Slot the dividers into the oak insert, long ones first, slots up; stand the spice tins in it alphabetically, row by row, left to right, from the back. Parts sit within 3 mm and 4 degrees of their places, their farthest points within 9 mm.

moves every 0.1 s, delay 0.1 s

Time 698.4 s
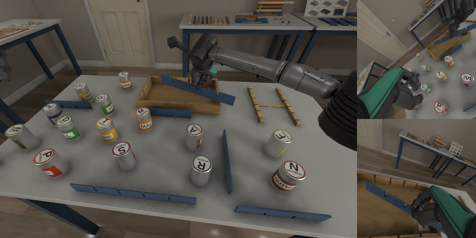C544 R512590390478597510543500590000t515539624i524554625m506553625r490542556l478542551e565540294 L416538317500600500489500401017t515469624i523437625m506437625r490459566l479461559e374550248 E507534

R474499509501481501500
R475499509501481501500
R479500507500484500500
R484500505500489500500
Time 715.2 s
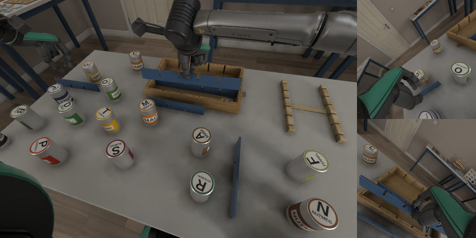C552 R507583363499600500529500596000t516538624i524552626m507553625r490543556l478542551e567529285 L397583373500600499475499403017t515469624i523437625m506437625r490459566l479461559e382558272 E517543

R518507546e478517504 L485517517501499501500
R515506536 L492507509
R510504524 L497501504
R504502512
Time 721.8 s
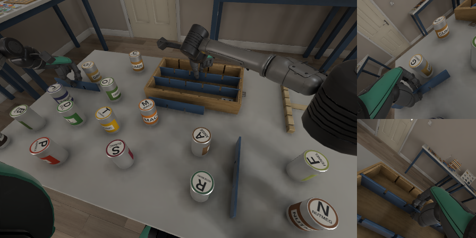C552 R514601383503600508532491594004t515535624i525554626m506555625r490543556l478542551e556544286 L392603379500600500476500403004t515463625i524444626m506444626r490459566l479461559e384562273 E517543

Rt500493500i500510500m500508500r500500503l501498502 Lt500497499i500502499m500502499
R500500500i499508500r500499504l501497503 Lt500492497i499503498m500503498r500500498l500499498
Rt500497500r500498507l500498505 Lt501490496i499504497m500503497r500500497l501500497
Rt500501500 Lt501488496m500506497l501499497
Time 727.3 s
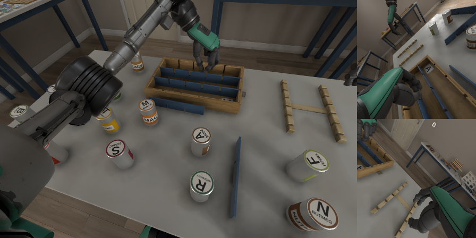C552 R603572323500600500510500600040t515519624i524574626m506575625r490541566l479539559e626534217 L518587370498600501409498542009t515465624i524441626m506440625r490459564l479461558e453556316 E517543

L489502487502519503500i500497500
L488502487502519503500l500500501
L488502487502519503500r500501501
L488502487502520503500e495496501
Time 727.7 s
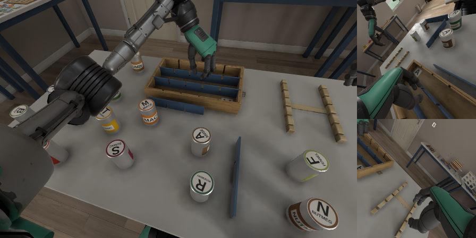C552 R603572323500600500510500600040t515519624i524574626m506575625r490541566l479539559e626534217 L513588364495600506425493566017t515469625i524437625m506437625r490459565l479461559e452557316 E517543

L489502487502520503500e491493502
L488501486502520503500e487491503
L488502486502519503500e485492503
L488501487503519502500e484490502
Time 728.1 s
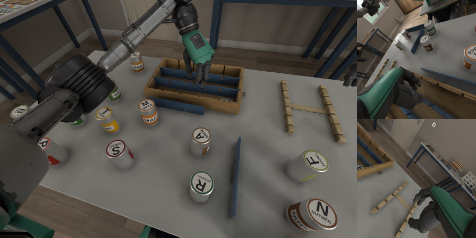C552 R603572323500600500510500600040t515519624i524574626m506575625r490541566l479539559e626534217 L508589359494599511448487584017t515469625i524437625m506437625r490460566l479461560e447554317 E517543

L488502487503519501500e483490502
L488501487503520501500e483488501
L487503486503520501500e484488502
L488501487503519501500e483485501
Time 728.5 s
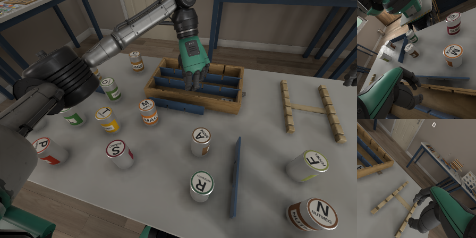C552 R603572323500600500510500600040t515519624i524574626m506575625r490541566l479539559e626534217 L503590354496598518475482595017t515469625i524437625m506437625r490460566l479461560e439549318 E517543

L488502487503519501500e484486500
L487502487503519501500e485488499
L487502487503519500500e484488498
L488502487502519500500e485491498
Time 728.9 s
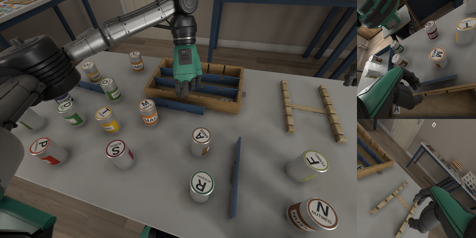C552 R603573323500600501510500600040t515519624i524574626m506575625r490541566l479539559e626534217 L498591349501597523502477597017t515469625i524437625m506437625r490460566l479461560e432544317 E517543

L489502488502518500500
L491501490502514500500
L493500493502510500500e491495498
L496500497501505500500e495495499
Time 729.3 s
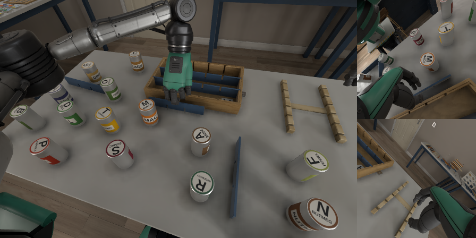C552 R603572323500600500510500600040t515519624i524574626m506575625r490541566l479539559e626534217 L494591344507596526525473593017t515469625i524437625m506437625r490460566l479461560e427541316 E517543

Le499498500
hold
hold
L500508500t500496499i500502499m500501499
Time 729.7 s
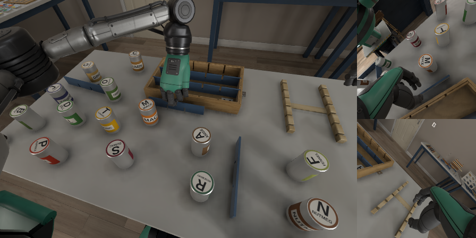C552 R603572323500600500510500600040t515519624i524574626m506575625r490541566l479539559e626534217 L493591344508596526528473592017t515469625i524437625m506437625r490460566l479461560e426541316 E517543

L499515500500501500500t500492498i499504499m500503499r500500499l500500499
L499517500t500497500i500501500m500501500r500500501l501500500
L500514500t500495498i499502499m500503499r500500499l500500499
L500512499t500504501i500499501m500500501r500500501l500500501
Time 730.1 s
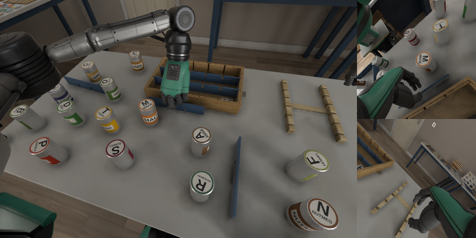C552 R603572323500600501510499600040t515519624i524574626m506575625r490541566l479539559e626534217 L493597344508596526528473592010t515464624i523440625m506439625r490460566l479461559e427544316 E517543

L499511499
L499510498
L499511498l501500500
L500505499
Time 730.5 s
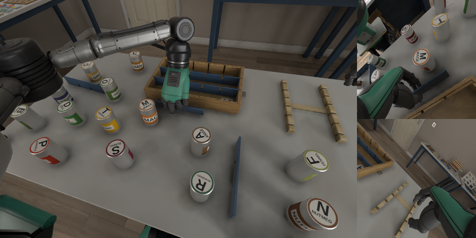C552 R603572323500600501510499600040t515519624i524574626m506575625r490541566l479539559e626534217 L493602343508596526528473592013t515467624i523439626m506439626r490460566l478461560e426545316 E517543

hold
hold
Lt500497500i500504500m500504500
Lt500495500i500506500m500506500
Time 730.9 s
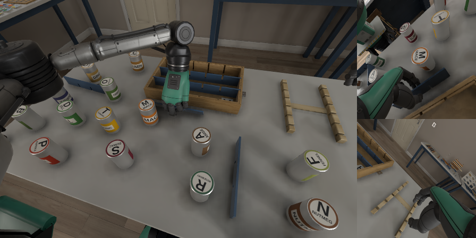C552 R603572323500600501510499600040t515519624i524574626m506575625r490541566l479539559e626534217 L493603343508596526528473592013t515467624i523439626m506439626r490460566l479461560e426546316 E517543

Lt500495500i500506500m500506500
Lt500495500i500507500m500506500
Lt500495500i500506500m500505500
Lt500497499i500503499m500502499r500500499l500500499
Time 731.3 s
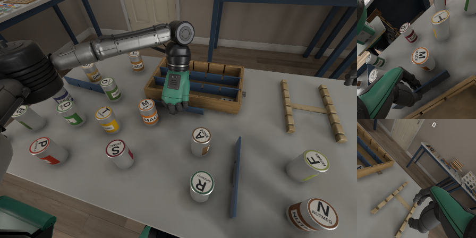C552 R603572323500600501510500600040t515519624i524574626m506575625r490541566l479539559e626534217 L493603343508596526528473592003t515463625i524446627m506446626r490460566l479461560e426546316 E517543

Lt501492496i499503497m500503497r500500497l500500498
Lt501490496l501500497
Lt501487497i499504498m500506498r500500497
Lt501489497i499506498r500500497l501500497
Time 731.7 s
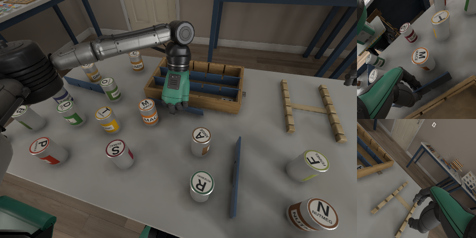C552 R603572323500600500510500600040t515519624i524574626m506575625r490541566l479539559e626534217 L493603343508596526528473592001t515462624i524446625m506446625r490460564l479461558e426546316 E517543

Lr500500497
hold
Lt501490497m499506497r500500497l500500498
L499499499t501488496i498507497m499507496l500500498
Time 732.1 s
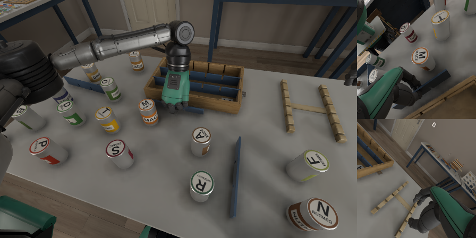C552 R603572323500600501510500600040t515519624i524574626m506575625r490541566l479539559e626534217 L493603343508596526528473592001t515462625i524446626m507446626r490460561l479461555e426546316 E517543

L499491499t502482493i497510496m499510494l500499498
L500481500t502480492i497511496r500499498
L501471500m499510495l500499499e500487501
L502466500499498500500l500499499e502484502
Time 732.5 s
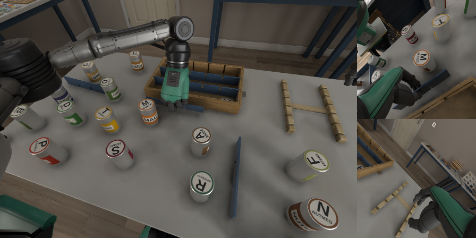C552 R603572323500600500510500600040t515519624i524574626m506575625r490541566l479539559e626534217 L493598343508596526528473592000t515461624i524447626m507447626r490460558l479460553e426543316 E517543

L505472503499495500500r499499499l500499499
L509484505498491501500
L514493508498486501500
L517497510497483500500r500499499l500499499
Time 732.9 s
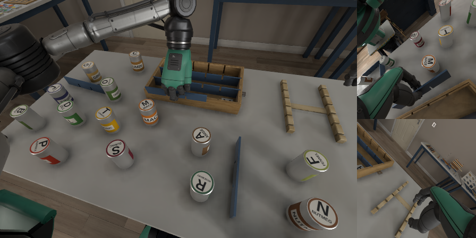C552 R603572323500600500510500600040t515519624i524574626m506575625r490541566l479539559e626534217 L495588344505597525519475595000t515461624i524447626m507447626r490459557l478459552e430540317 E517543

L519498510497481500500
L519499510497481500500
L519499511497481500500
L518499511497481499500
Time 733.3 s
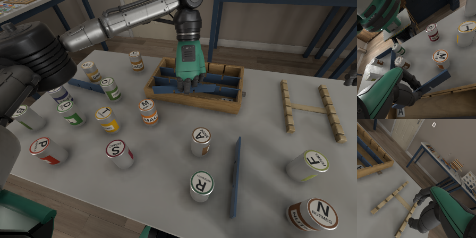C552 R603572323500600501510499600040t515519624i524574626m506575625r490541566l479539559e626534217 L503587349498598520493480598000t515462624i524447626m507447626r490458556l478458551e439540319 E517543

L519499511497481499500
L518499511497480499500e515498501
L518499511497480498500e513498500
L518499511498481498500e513499500
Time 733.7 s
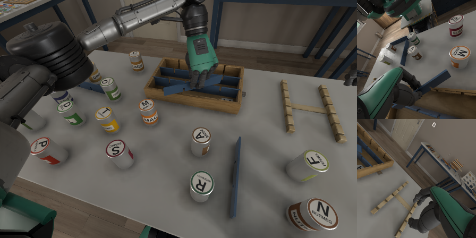C552 R603572323500600501510499600040t515519624i524574626m506575625r490541566l479539559e626534217 L511587353494599514464485592000t515461624i524447626m507447626r490458556l478458551e445540319 E517543

L519499510497481498500e513501500
L518499510497481498500e511501500
L518499511498481498500
L518499512498481497500t503480492m498511494r500499500
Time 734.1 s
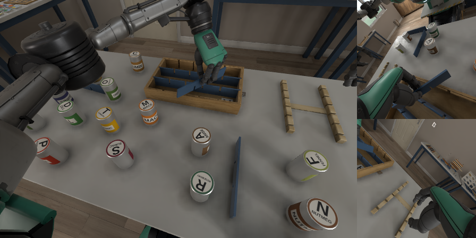C552 R603572323500600500510500600040t515519624i524574626m506575625r490541566l479539559e626534217 L518587357493599508439490579000t515462624i524447626m507447626r490458556l478458551e451541319 E517543

L518499511498481497500
L518499510498481497500
L518499510498481497500
L517499511499481497500
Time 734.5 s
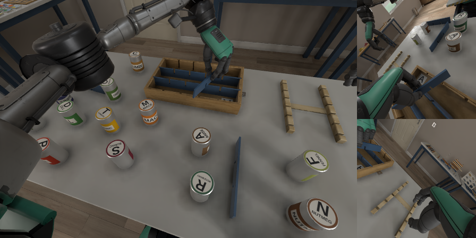C552 R603572323500600501510499600040t515519624i524574626m506575625r490541566l479539559e626534217 L527587362495600502419495559000t515462624i524447626m506447626r490457556l478458551e455541319 E517543

L517499511499481497500
L516499509499482497500
L513499507499486497500
L508499505500491498500
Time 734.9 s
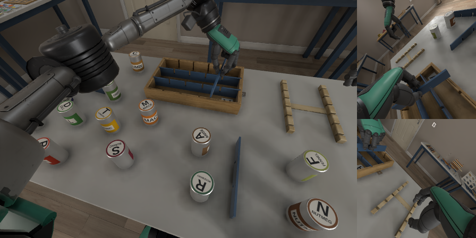C552 R603572323500600501510500600040t515519624i524574626m506575625r490541566l479539559e626534217 L534587366499600499406499535000t515462624i524447626m506447626r490457556l478458551e456542318 E517543

L504500503500495499500
hold
hold
hold
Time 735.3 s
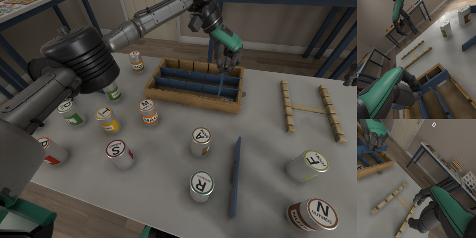C552 R603572323500600501510500600040t515519624i524574626m506575625r490541566l479539559e626534217 L536587367500600499404500529000t515462624i524447626m506447626r490457556l478458551e456543318 E517543

L500502500500501498500
L500505500500501496500
L499508500500500496500e494504501
L499509500499500496500
L500507499
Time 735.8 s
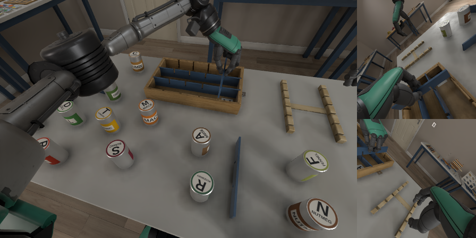C552 R603572323500600501510500600040t515519624i524574626m506575625r490541566l479539559e626534217 L536590367505600499405505530000t515462624i524447626m506447626r490457556l478458551e454545318 E517543

L500507499
L500505501
L500504502
L500504501
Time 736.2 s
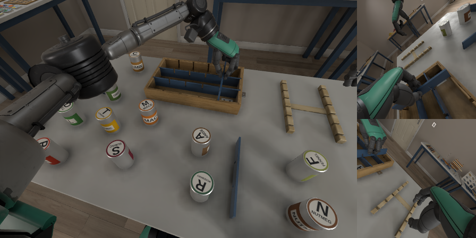C552 R603572323500600501510500600040t515519624i524574626m506575625r490541566l479539559e626534217 L536592368506600498405507530000t516461624i524447626m506447626r490457556l478458551e455546318 E517543

L500503499
L500502499
hold
hold
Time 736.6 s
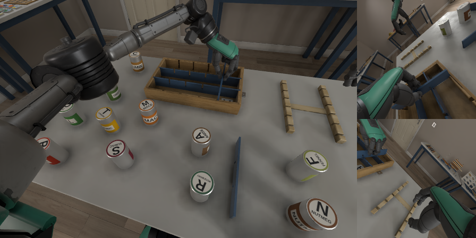C552 R603572323500600501510499600040t515519624i524574626m506575625r490541566l479539559e626534217 L536593368506600498405507530000t516461624i524447626m506447626r490457556l478458551e454546318 E517543

hold
L500506500t504473488i496514494m499513493
L500511500t504471487i496515494m499514493
L500515500i496515493m499514492
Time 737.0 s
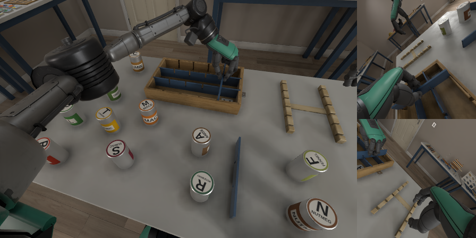C552 R603572323500600501510499600040t515519624i524574626m506575625r490541566l479539559e626534217 L536595368506600498405507530000t515461624i523447626m507447626r490457556l478458551e455547318 E517543

L500516500
L499516500
L500515501
L500511502
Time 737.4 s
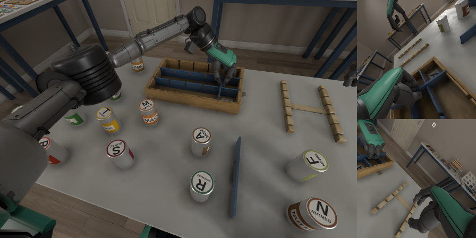C552 R603572323500600501510499600040t515519624i524574626m506575625r490541566l479539559e626534218 L536601367507600498405507530000t513461624i519447625m501448625r490457556l478458551e455550318 E517543

L500506502
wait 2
Lt503485495i501509497m503509496
L500503502t500499500i500501500m500501500
Lt500501500i499499500m499499500
Lt500501500i499498500m499498500
Lt500501499i499498499m499498499
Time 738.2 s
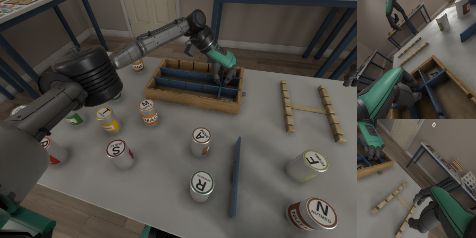C552 R603572323500600501510499600040t515519624i524574626m506575625r490541566l479539559e626534217 L536602367506600498405507530003t513464625i519446626m501446626r490457556l478458551e456551317 E517543

Lt500502500i499497500m500497500
Lt501507500i501492500m502492500r500502504l500501501
L500498499t501505500i503493500m503493500r500501504l501502505
L500492500m504495500r500502507l500502504
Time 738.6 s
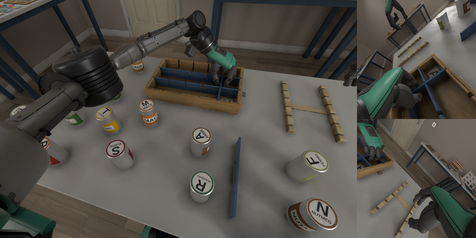C552 R603572323500600501510499600040t515519624i524574626m506575625r490541566l479539559e626534217 L536602367506600498405507530013t514468625i519440626m502440625r490458558l478459552e455551317 E517543

L500485500i503498500l501501506
L500478498t501500500m502499500r500501505
L499476496m502500500r500500502l501501504
L499483488i501500500r500500502l500500502e484493503
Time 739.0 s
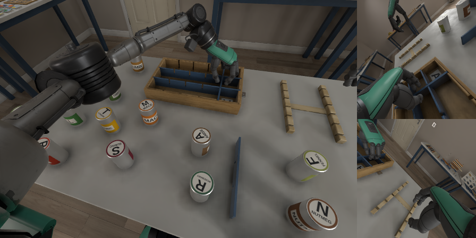C552 R603572323500600501510500600040t515519624i524574626m506575625r490541566l479539559e626534217 L536595367506600498405507530017t515469624i523437625m505437625r490460565l479461558e453548318 E517543

L499494478l500500501e475498501
L498499464500500501500e467502500
L498499452e464503498
L497501445500500501500e465502496
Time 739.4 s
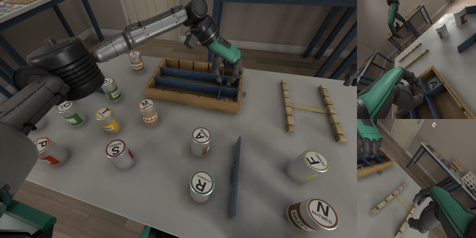C552 R603572323500600500510500600040t515519624i524574626m506575625r490541566l479539559e626534217 L535592355506600499405506530017t515469624i524437625m506437625r490460566l479461560e440547318 E517543

L498500443500500501500
L498500443
L498501443499500501500
L498501444500500502500e484496497
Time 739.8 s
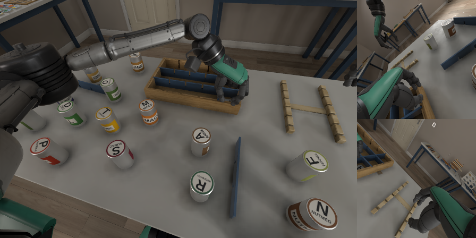C552 R603572323500600501510500600040t515519624i524574626m506575625r490541566l479539559e626534217 L534593332504600499404504529017t515469624i524437625m506437625r490460566l479461560e429548316 E517543

L498501443e488494498
L498501443499500501500e492496498
L498501443499500501500e496497499
L497501446500500502500
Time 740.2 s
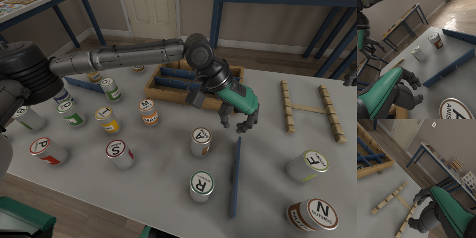C552 R603572323500600501510499600040t515519624i524574626m506575625r490541566l479539559e626534217 L533593308502600499404502529017t515469624i524437625m506437625r490460566l479461560e426546315 E517543

L497501449
L498501459
L499501472
L500500485
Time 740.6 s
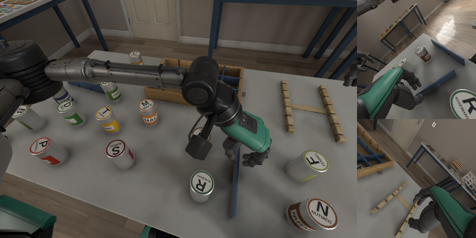C552 R603572323500600500510500600040t515519624i524574626m506575625r490541566l479539559e626534217 L532593288501600500404501529017t515469624i524437625m506437625r490460566l479461560e427546316 E517543

hold
hold
hold
L500505500
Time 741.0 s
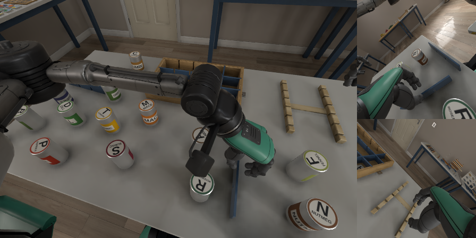C552 R603572323500600501510500600040t515519624i524574626m506575625r490541566l479539559e626534217 L532593286501600500404501529017t515469624i524437625m506437625r490460566l479461560e427546316 E517543

L500511499500500501500
L500516499
L500517500
L500515500
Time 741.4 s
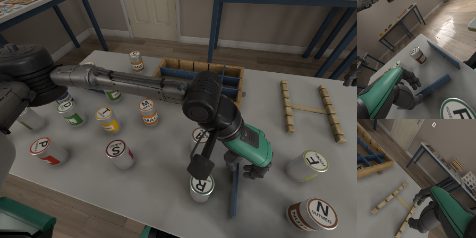C552 R603572323500600501510499600040t515519624i524574626m506575625r490541566l479539559e626534217 L532598286500600500404500529017t515469624i524437625m506437625r490460566l479461560e428549316 E517543

L500512500
L500506500
Le500496501
hold
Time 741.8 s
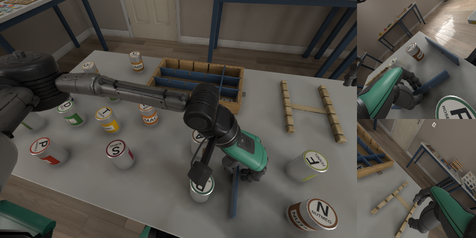C552 R603572323500600501510500600040t515519624i524574626m506575625r490541566l479539559e626534217 L532603286500600499404500529017t515469624i524437625m506437625r490460566l479461560e428550315 E517543

hold
Lt500497500i500503500m500503500
Lt500495500i500505500m500505500
Lt500495500i500505500m500505500
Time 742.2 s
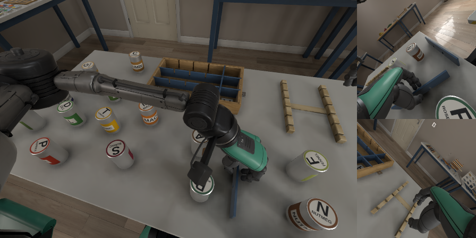C552 R603572323500600501510500600040t515519624i524574626m506575625r490541566l479539559e626534217 L532602286500600500404500529014t515468625i524439626m506439625r490460566l479461560e428549316 E517543

L500500500t500495500i500506500m500505500
Lt500495500i500506500m500505500
Lt500495500i500506500m500506500
Lt500499499i500502499m500501499
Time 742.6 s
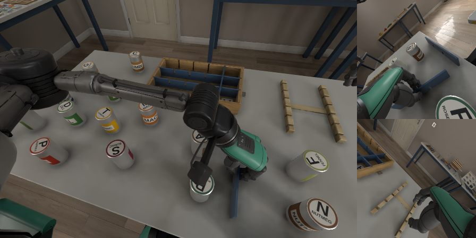C552 R603572323500600501510499600040t515519624i524574626m506575625r490541566l479539559e626534217 L532603286500600500404500529003t515463625i524445626m506445626r490460566l479461560e428549316 E517543

Lt500494497i499502498m500502498r500500499l500500499
Lt501490496i499503498m499503498r500500497l500500497
Li499503499l501500497
Li499504499r500500497
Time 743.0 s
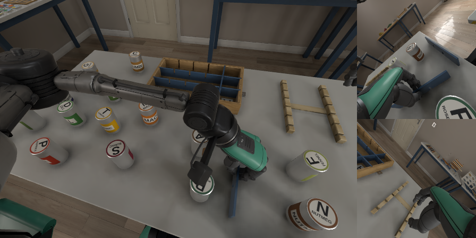C552 R603572323500600501510500600040t515519624i524574626m506575625r490541566l479539559e626534217 L532603286500600500404500529001t515462624i524446625m506445625r490460564l479461558e428549315 E517543

L500498500t501490497i498505498m500505497r500500497l501499498
L500491500t502485495i498508497m500507496l500500498
L500482500t502483494i498509497m500508496r500500497l500500498
L499472505r500500497l500500498
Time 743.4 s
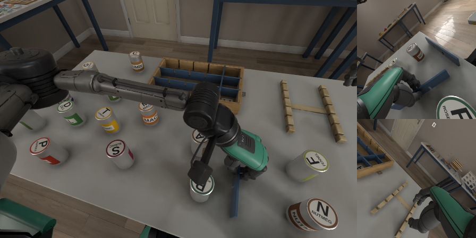C552 R603572323500600500510500600040t515519624i524574626m506575625r490541566l479539559e626534217 L532600286500600500404500529000t515461624i524446625m506446625r490460561l479460555e428548316 E517543

L498466512i498509496l500499498
L495470528r500499497l500499498
L494478542l500499498
L493483551
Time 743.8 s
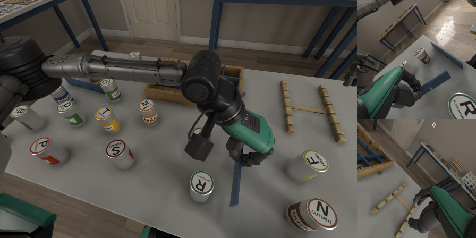C552 R603572323500600501510499600040t515519624i524574626m506575625r490541566l479539559e626534217 L531588295500600500404500529000t515461624i524446625m507446625r490459558l479459552e424543316 E517543

L493484553t502483493i498508497r499499499l500499499
L492485553e498494500
L493486552e501494501
L493490553r500498499e505497502
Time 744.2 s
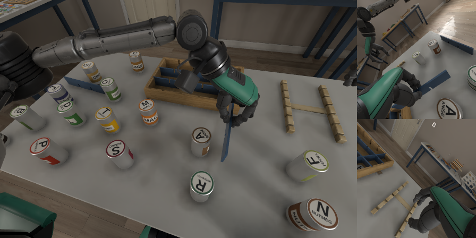C552 R603572323500600501510500600040t515519624i524574626m506575625r490541566l479539559e626534217 L528581317500600499404500529000t515461624i523446625m507446625r490458556l478458551e423541315 E517543

L493496553500500500500e508500502
L492503553e511502503
L492506554e514503504
L492509554e518504505
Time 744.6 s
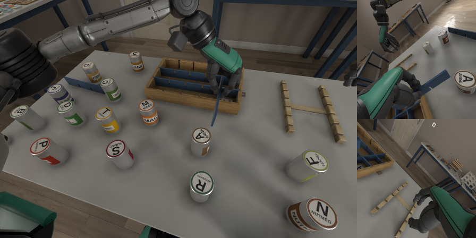C552 R603572323500600501510499600040t515519624i524574626m506575625r490541566l479539559e626534217 L525581340500600499404500529000t515461624i523446625m507446625r490457556l478458551e428542317 E517543

L493510554e522503505
L493510552e527501505
L493509549e531500504
L495507538e528499503
